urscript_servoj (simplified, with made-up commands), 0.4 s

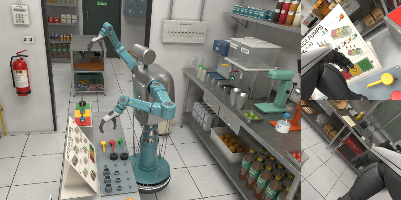R joints 148 70 -81 95 -84 110 -154, 403 -408 487, 0 0 -100, 100 0 0, 96, tips 15 -12 123, 21 106 124, 4 106 125. L joints 95 87 -85 130 60 -70 59, 452 376 167, 0 0 -100, -98 -18 0, 68, tips 16 -5 125, 23 -88 126, 6 -88 125. Torso joints 266. Base. Camera 731 1739 1039, -34 -84 -42, -94 34 8
right: servoj([2.5809, 1.2211, -1.4100, 1.6584, -1.4644, 1.9164, -2.6795])
right: rq_move(0)
right: set_thumb([0.015, -0.012, 0.123])
right: set_index([0.021, 0.106, 0.124])
right: set_middle([0.004, 0.106, 0.125])
left: servoj([1.6651, 1.5151, -1.4770, 2.2610, 1.0486, -1.2215, 1.0211])
left: rq_move(74)
left: set_thumb([0.016, -0.005, 0.125])
left: set_index([0.023, -0.088, 0.126])
left: set_middle([0.006, -0.088, 0.125])
set_torso([0.266])
set_base([0.000, 0.000, 0.0000])

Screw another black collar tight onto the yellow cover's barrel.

right: servoj([2.5806, 1.2205, -1.4105, 1.6580, -1.4653, 1.9163, -2.6800])
left: servoj([1.5327, 1.6597, -1.5603, 2.1756, 0.9224, -1.0196, 1.0575])
left: set_index([0.023, -0.089, 0.126])
left: set_middle([0.007, -0.088, 0.125])
set_base([0.000, 0.000, -0.0003])
